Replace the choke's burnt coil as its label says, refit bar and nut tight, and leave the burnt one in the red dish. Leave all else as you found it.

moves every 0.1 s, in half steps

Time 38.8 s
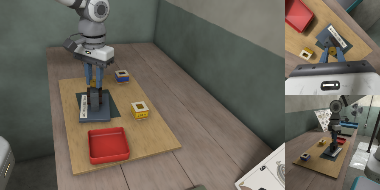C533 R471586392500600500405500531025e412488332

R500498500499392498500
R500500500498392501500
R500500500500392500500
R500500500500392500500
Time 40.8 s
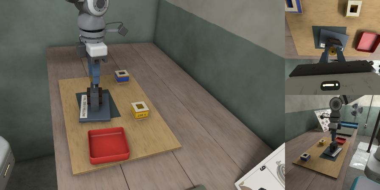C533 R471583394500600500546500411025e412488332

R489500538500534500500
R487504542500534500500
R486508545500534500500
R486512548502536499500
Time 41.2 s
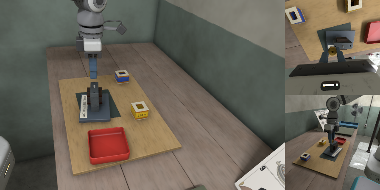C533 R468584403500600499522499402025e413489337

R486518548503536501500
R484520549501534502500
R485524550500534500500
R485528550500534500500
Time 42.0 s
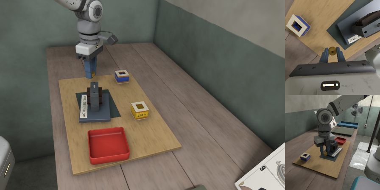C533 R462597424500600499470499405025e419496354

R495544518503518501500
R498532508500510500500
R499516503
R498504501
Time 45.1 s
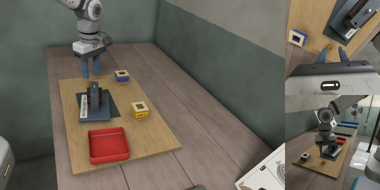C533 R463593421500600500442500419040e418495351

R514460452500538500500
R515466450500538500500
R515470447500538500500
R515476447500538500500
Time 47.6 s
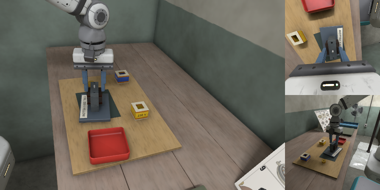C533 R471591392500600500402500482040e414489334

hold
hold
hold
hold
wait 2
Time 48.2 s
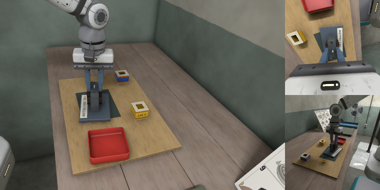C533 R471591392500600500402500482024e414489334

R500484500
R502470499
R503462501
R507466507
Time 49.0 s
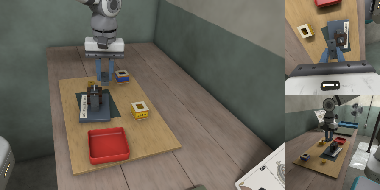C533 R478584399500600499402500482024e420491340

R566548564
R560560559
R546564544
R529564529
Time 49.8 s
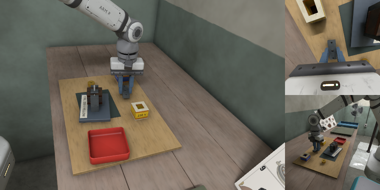C533 R495606415500600500402500482024e437505357

hold
hold
R500506500
R500514500
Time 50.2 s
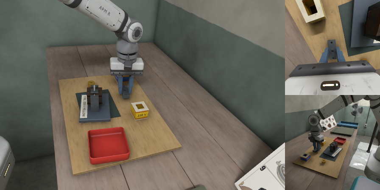C533 R494607415500600500402500482024e437505357

R500516500
R500512500
hold
hold
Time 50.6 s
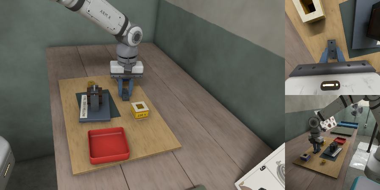C533 R494609415500600500402500482025e437506357

R500502500500498500511
hold
hold
hold
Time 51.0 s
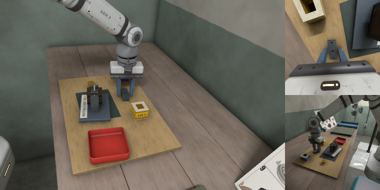C533 R495610416500600500402500481036e438506358

hold
hold
R499480498
R498458497500500500528
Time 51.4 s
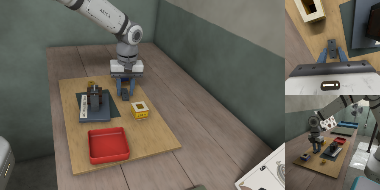C533 R494607415500600500402500481036e437505357

R491434489
R481420482
R464418466
R448428450
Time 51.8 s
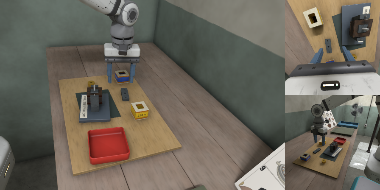C533 R489591410500600500402500481064e430498350

R439444440
R435458437
R440474441
R447486449
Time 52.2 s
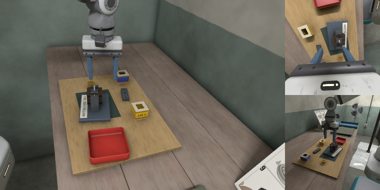C533 R476583397500600500402500481064e416490336

R461496463
R475502476
R488504489
hold
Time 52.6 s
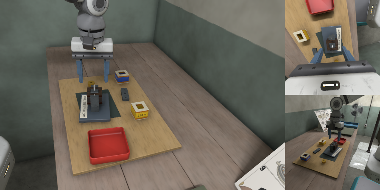C533 R471583392500600500402500481064e411488331

hold
R500500500500502500500
hold
hold
R500514500
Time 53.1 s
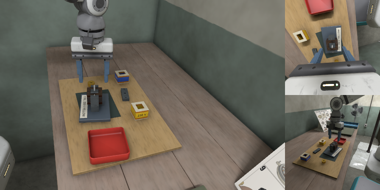C533 R471583392500600500402500482064e411487331

R502530499
R502542499
R500546500
R500546500500498500500
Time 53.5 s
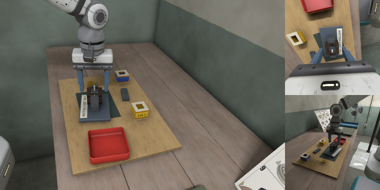C533 R471592392500600500402500482064e414488334

R501538502
R500530500
R500522500
R500510500
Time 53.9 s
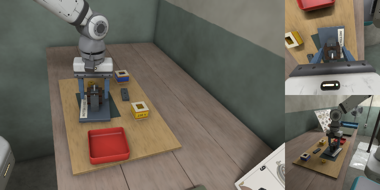C533 R471598392500600500402500481064e416490336

hold
hold
R500500500500500500493
hold
hold
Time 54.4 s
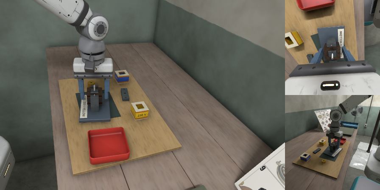C533 R471598392500600500402500481064e416490336

hold
R500498500500500500493
hold
R500500500500500500493
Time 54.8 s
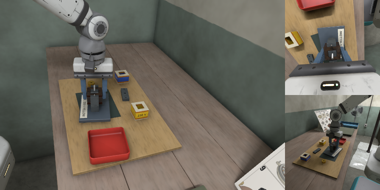C533 R471598392500600500402500481050e416490336

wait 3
R500500500500500500493
hold
hold
R500486500
R500470500
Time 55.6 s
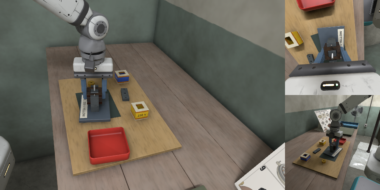C533 R471598392500600500402500481047e416489336

R500460500
R500458500
R500460500
R500458500
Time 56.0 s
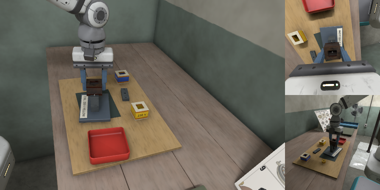C533 R471589392500600500402500481047e413488333

R499460498
R501464494
R509472477500502500500
R518484455500504500500
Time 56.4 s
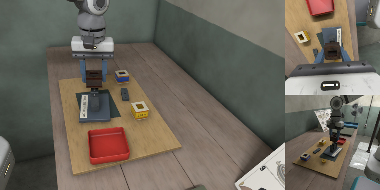C533 R472581390500600500402500482047e411487330

R529498431500504500500
R536508412500504500500
R540516404500504500500
R539524403499504498500
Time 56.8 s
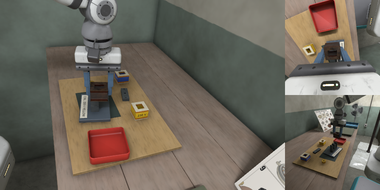C533 R478582375500600501401500484047e409486324

R537534407497504499500
R536542412
R530550430499502498500
R521552448499502498500
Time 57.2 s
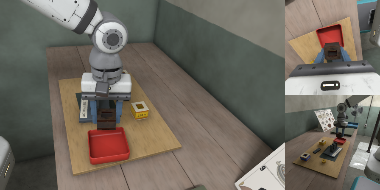C533 R487592354500600500401500487047e413487322

R511544469
R507534486
R502518496500502500500
hold
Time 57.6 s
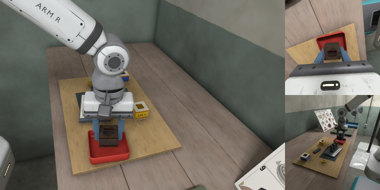C533 R488600350500600500401500488047e417488323

hold
R500498500
hold
R500508500
R498522501500498500500
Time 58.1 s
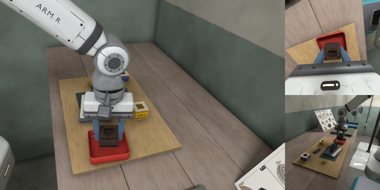C533 R488600350500600500401500488047e418488323

R498530501
R500528500
R500518500
hold
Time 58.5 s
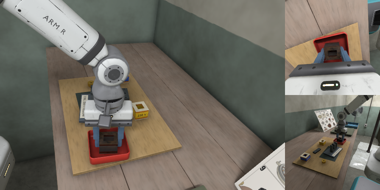C533 R488606350500600500401500487047e421489324

hold
R500502500
hold
R500502500500500500510
R500502500500500500509
hold
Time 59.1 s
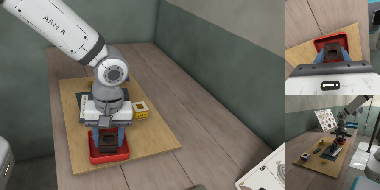C533 R488606350500600500401500487054e421489324

hold
hold
hold
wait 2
R500482500
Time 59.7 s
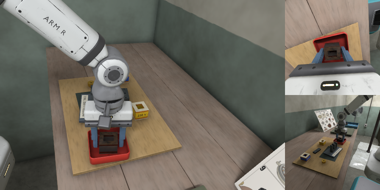C533 R488606350500600500401500487056e421489324

R500464500500502500507
R500456500500506500500
R502460503500514500500
R507468514500524500500
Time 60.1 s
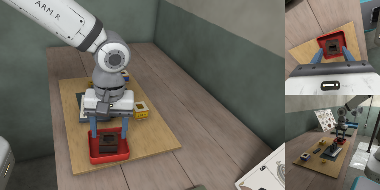C533 R489598351500600500400500493063e417487322

R511474524500532500500
R515480531500534500500
R516486532500536500500
R519488536500536500500
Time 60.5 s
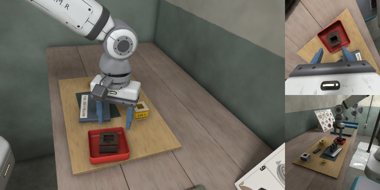C533 R491593357500600500402500518063e418488324

R521488539500536500500
R522490541500536500500
R522492541500536500500
R523494542502536499500
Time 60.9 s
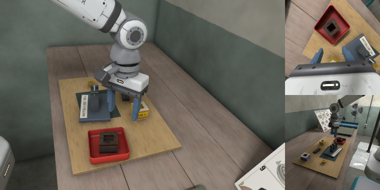C533 R496591365500600499410500544063e423490328

R523494542502536499500
R523496542500536500500
R524496544500534500500
R524498544500534500500
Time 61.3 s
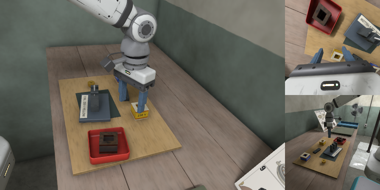C533 R501590375500600499425501566063e428492333

R521500543502536499500
R520502542502536499500
R521504539501536502500
R520508537501536502500
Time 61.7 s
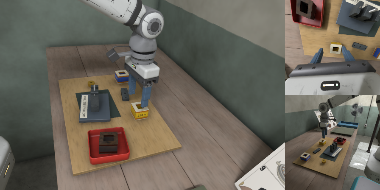C533 R507591385499600499449500586063e434496338

R518514534502534499500
R512520521502524499500
R505524508500514500500
R501514502
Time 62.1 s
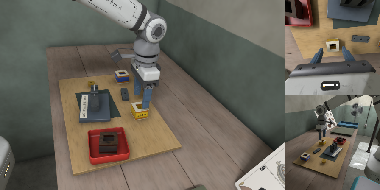C533 R509595389499600500463500593063e438499342

hold
hold
R500500500
R500504500
R498516501
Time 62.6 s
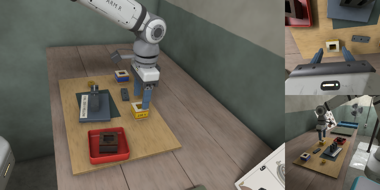C533 R508596389500600500463500593063e438499342

R498532501
R498542501
R498544501
R498536501
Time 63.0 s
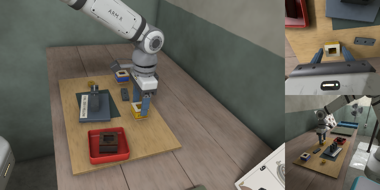C533 R508604389499600500463500593063e440501344

R500526500
R500512500
hold
hold
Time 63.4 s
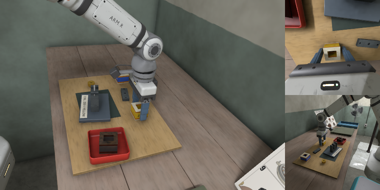C533 R508607389499600500463500593063e441502345

R500498500502500499493
hold
hold
R500500500500500500493
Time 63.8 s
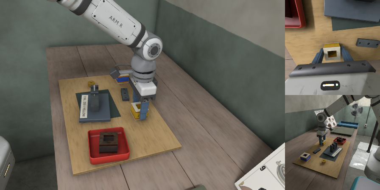C533 R508607389500600500463500593052e441502345

hold
R499500498500500500493
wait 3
R500500500500500500493
hold
hold
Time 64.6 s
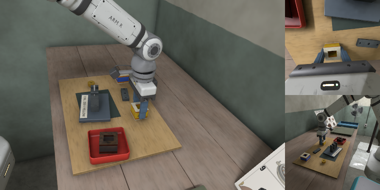C533 R508607389500600500463500593048e441502344

R498482501500494500500
R496462501500486500500
R488450500500476500500
R479450502500470500500
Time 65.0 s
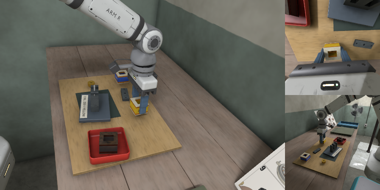C533 R507602389500600500457500590048e438500343

R473454503500466500500
R471460503498464501500
R468464502498464501500
R466468503500466500500
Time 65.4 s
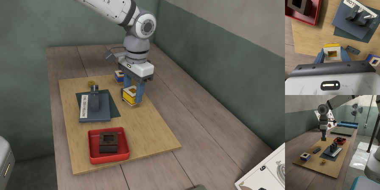C533 R501592390500600500432500574048e432496340

R463472503500466500500
R463474503500464500500
R462476504500464500500
R459478503500464500500
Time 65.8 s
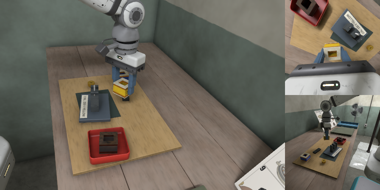C533 R493587390500600500415500553048e425492338

R461478502500464500500
R461482502500466500500
R460484505500466500500
R460486505500464500500
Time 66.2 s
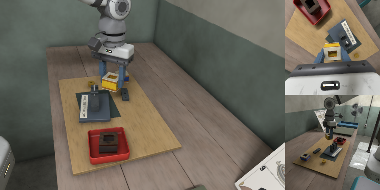C533 R484583391500600500404500529048e418490335

R462486504500464500500
R462488501501466502500
R463492503501466502500
R466496503500466500500
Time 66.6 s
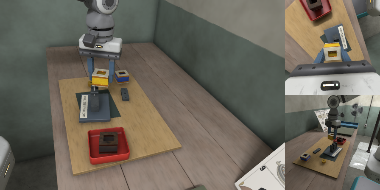C533 R476581392500600501400500502048e413488332

R471502503500466500500
R479506502500470500500
R488504500500482500500
hold
